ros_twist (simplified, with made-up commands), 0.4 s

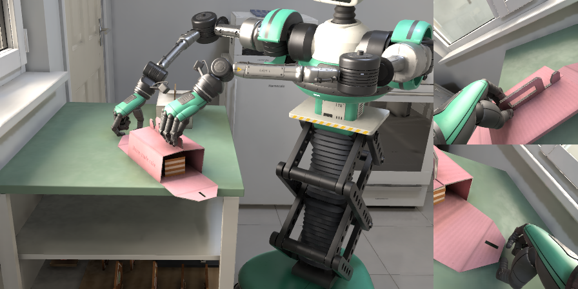R 457 -511 2, 0 0 -100, 92 -38 0, 10, tips 18 29 106, 18 65 107, 7 43 74, -10 40 66, -21 39 60. L 561 -237 92, -2 -17 -99, -89 46 -6, 0, tips 18 -41 124, 21 -54 122, 5 -52 120, -12 -54 120, -28 -59 109. Base. Camera 1428 484 506, -78 -52 -36, -57 82 4

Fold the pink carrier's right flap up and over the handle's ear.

right_twist: {linear: {x: 0.008, y: 0.033, z: 0.039}, angular: {x: 0.44, y: -0.17, z: -0.01}}
right_gripper: {position: 0.010}
right_thumb: {thumb_x: 0.000, thumb_y: 0.000, thumb_z: 0.000}
right_index: {index_x: 0.000, index_y: 0.000, index_z: 0.000}
right_middle: {middle_x: 0.000, middle_y: 0.000, middle_z: 0.000}
right_ring: {ring_x: 0.000, ring_y: 0.000, ring_z: 0.000}
right_little: {little_x: 0.000, little_y: 0.000, little_z: 0.000}
left_twist: {linear: {x: 0.010, y: -0.004, z: -0.008}, angular: {x: -0.02, y: -0.03, z: 0.00}}
left_gripper: {position: 0.000}
left_thumb: {thumb_x: 0.000, thumb_y: 0.000, thumb_z: 0.000}
left_index: {index_x: 0.000, index_y: 0.000, index_z: 0.000}
left_middle: {middle_x: 0.000, middle_y: 0.000, middle_z: 0.000}
left_ring: {ring_x: 0.000, ring_y: 0.000, ring_z: 0.000}
left_little: {little_x: 0.000, little_y: 0.000, little_z: 0.000}
cmd_vel: {linear: {x: 0.000, y: 0.000}, angular: {z: 0.000}}
